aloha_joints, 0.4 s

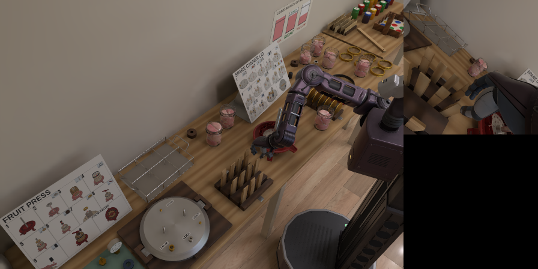R joints 111 -1 -123 103 73 -75 129, 478 58 166, -1 -1 -100, 93 -38 -1, 20, tips 13 23 105, 20 55 105, 6 56 106, -8 33 55, -18 33 50. Torso joints 642. Base. Camera 341 1029 1331, 26 -62 -74, -92 -39 0
[1.944, -0.012, -2.152, 1.799, 1.271, -1.301, 2.258, 0.25, 0.013, 0.023, 0.105, 0.020, 0.055, 0.105, 0.006, 0.056, 0.106, -0.008, 0.033, 0.055, -0.018, 0.033, 0.050, 0.642, 0.000, 0.000, 0.000]

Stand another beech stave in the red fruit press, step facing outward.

[1.945, -0.009, -2.153, 1.806, 1.263, -1.303, 2.267, 0.25, 0.013, 0.023, 0.105, 0.020, 0.055, 0.105, 0.006, 0.056, 0.106, -0.008, 0.033, 0.055, -0.018, 0.033, 0.050, 0.642, 0.000, 0.000, 0.000]
